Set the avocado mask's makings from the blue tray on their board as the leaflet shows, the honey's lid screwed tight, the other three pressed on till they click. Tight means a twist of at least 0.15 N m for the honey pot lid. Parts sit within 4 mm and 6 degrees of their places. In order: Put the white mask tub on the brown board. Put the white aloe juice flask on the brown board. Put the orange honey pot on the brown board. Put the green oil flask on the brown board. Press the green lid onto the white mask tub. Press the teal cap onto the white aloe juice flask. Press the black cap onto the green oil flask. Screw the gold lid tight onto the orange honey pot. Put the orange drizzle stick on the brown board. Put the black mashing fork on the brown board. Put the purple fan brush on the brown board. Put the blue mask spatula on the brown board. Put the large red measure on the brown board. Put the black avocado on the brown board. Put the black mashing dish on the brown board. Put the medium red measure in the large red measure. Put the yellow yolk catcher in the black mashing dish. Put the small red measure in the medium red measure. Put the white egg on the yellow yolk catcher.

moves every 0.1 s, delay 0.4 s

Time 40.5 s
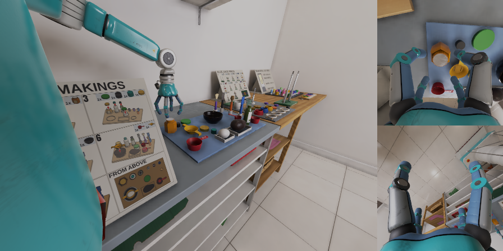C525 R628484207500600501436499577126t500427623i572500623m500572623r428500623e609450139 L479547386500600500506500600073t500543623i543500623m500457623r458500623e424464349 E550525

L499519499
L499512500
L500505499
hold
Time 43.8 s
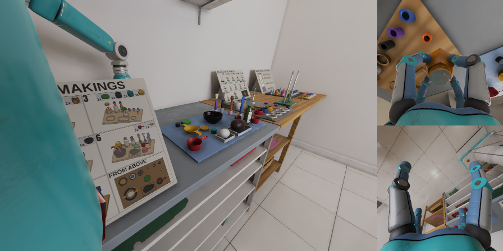C525 R628484207500600501436499577126t500427623i572500623m500572623r428500623e609450139 L419538401500600500563500578047t500530622i530500622m500470622r470500622e405455336 E550525

L444484471500515501500e484484476
L445484467500515500500
L449487462500517500500
L452489458500519501500
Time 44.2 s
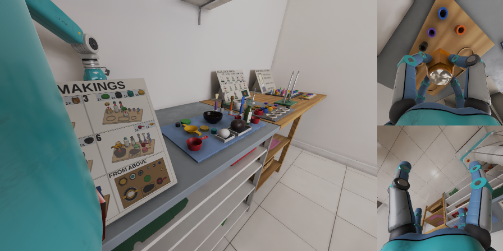C525 R628484207500600501436500577126t500427623i572500623m500572623r428500623e609450139 L393532394500600500579500561047t500530622i530500622m500470622r470500622e399448328 E550525

L456493453500518500500
L460499452500515500500i477501491r524501490
L466513456500516500500e486500475
L473526463500517500500e486509483
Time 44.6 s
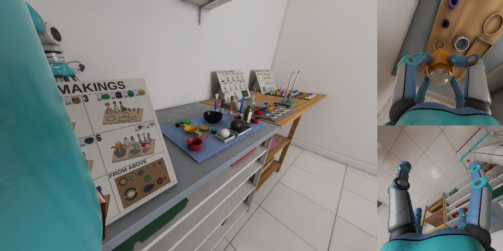C525 R628484207500600501436500577126t500427623i572500623m500572623r428500623e609450140 L371527378499600500592500540047t500530622i530500622m500470622r470500622e392441316 E550525

L482529474500514500500i477501491r524501490e490512492
L490524484500509501500i477501491r524501490e494511499
L496512493i477501491r524501490
L498502498i477501491r524501490
